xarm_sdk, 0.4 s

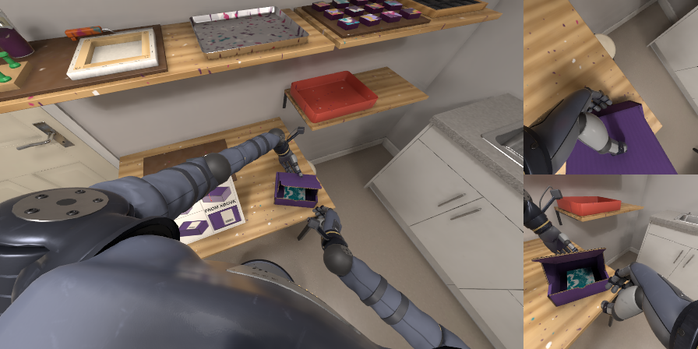R 391 -71 150, 26 48 -84, 92 -39 7, 23, tips 15 28 124, 22 66 125, 5 66 125, -12 66 121, -27 68 109. L 593 31 96, -42 -71 -57, -66 -19 72, 80, tips 16 1 124, 21 -94 125, 4 -94 125, -13 -95 121, -28 -96 107. Base. Head 22 58. Camera 114 25 795, 49 20 -85, 37 -93 0
right.set_servo_cartesian([390.6, -71.3, 149.6, 175.4, -32.7, 69.4])
right.set_gripper_position(202)
right.move_thumb(14.9, 28.2, 124.2)
right.move_index(21.5, 65.9, 125.0)
right.move_middle(4.6, 66.0, 125.1)
right.move_ring(-12.4, 66.2, 121.5)
right.move_little(-27.3, 67.9, 109.4)
left.set_servo_cartesian([593.1, 30.7, 96.4, 128.2, -23.1, -47.5])
left.set_gripper_position(708)
left.move_thumb(15.6, 1.0, 124.2)
left.move_index(20.9, -93.8, 125.1)
left.move_middle(3.6, -94.0, 125.2)
left.move_ring(-12.8, -94.9, 121.3)
left.move_little(-27.7, -95.6, 106.8)
base.move(0.0, 0.0, 0.0)
head.move(22.0, 58.1)

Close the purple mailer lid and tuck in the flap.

right.set_servo_cartesian([370.9, -52.6, 139.2, 172.5, -20.5, 83.7])
right.set_gripper_position(201)
right.move_thumb(14.9, 28.3, 124.2)
right.move_middle(3.6, 66.0, 125.1)
right.move_ring(-12.4, 66.1, 121.5)
right.move_little(-27.3, 68.1, 109.4)
left.set_servo_cartesian([585.8, 28.3, 91.8, 136.9, -27.0, -51.2])
left.set_gripper_position(697)
left.move_thumb(14.7, 0.2, 124.4)
left.move_middle(3.6, -94.2, 125.2)
left.move_little(-27.7, -95.7, 106.8)
base.move(0.1, 0.0, 0.0)
